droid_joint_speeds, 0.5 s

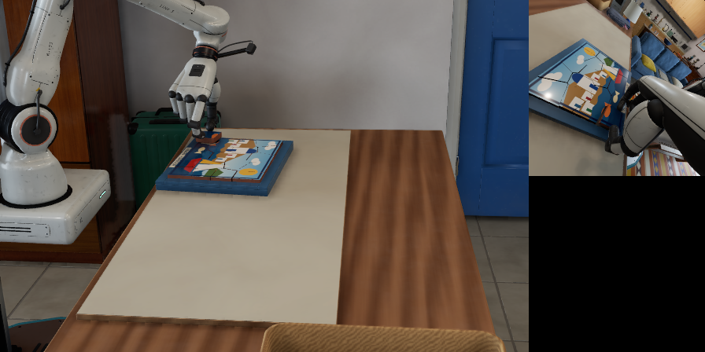R joints -44 16 103 -58 113 113, 442 220 55, 0 0 -100, -18 -98 1, 24, tips 23 35 156, 25 96 157, 9 64 89, -15 60 80, -31 60 72. Torso joints 385. Base. Camera 861 -1649 697, -13 92 -37, 99 13 -3

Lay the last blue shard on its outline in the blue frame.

[0.01, 0.02, 0.02, 0.03, -0.06, 0.04, 0.93, 0.000, 0.000, 0.000, 0.000, 0.000, 0.000, 0.000, 0.000, 0.000, 0.000, 0.000, 0.000, 0.000, 0.000, 0.000, 0.000, 0.000, 0.000, 0.000]
